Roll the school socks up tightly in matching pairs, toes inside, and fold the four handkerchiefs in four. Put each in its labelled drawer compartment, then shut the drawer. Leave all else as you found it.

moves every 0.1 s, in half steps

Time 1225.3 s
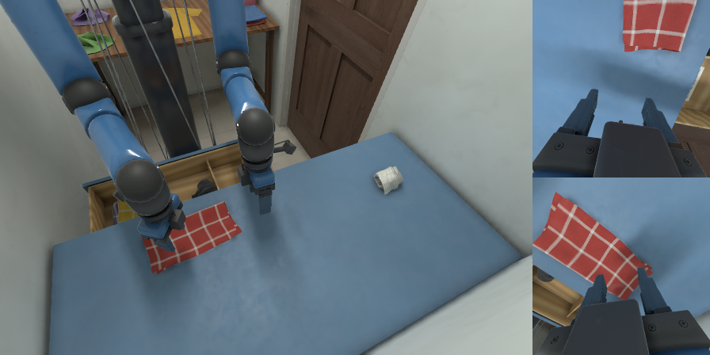C553 R448650317500600500477500403050e398596379 L500646341504599488466513593073e480599425

R529500522500532500500 L534490517
R531502523500532500500 L534490517498502499503
R532504526500530500500 L534492517
R534506526500532500500 L533492515501500498503
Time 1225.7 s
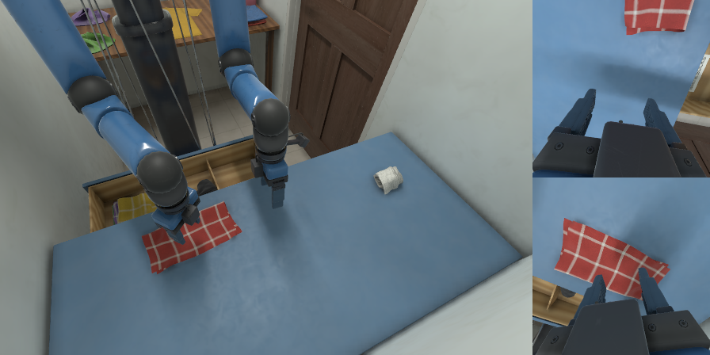C553 R455651322499600500454500411053e401595380 L508644345505599486468515594079e481600428

R536508527499532497500 L531492514
R538508528499532497500 L531492514
R537512530500532500500 L530490516
R536514527500532500500 L530490516500498500505
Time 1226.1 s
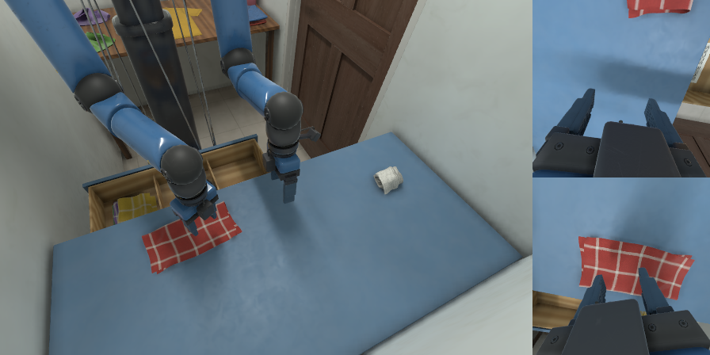C553 R464654329500600500433499425053e404595382 L515642348505599486468515593084e483600429

R532516526500530500500 L532492517
R531518523501530498500 L532492517
R528520519501528498500 L532492517
R523526517500524500500 L534492517
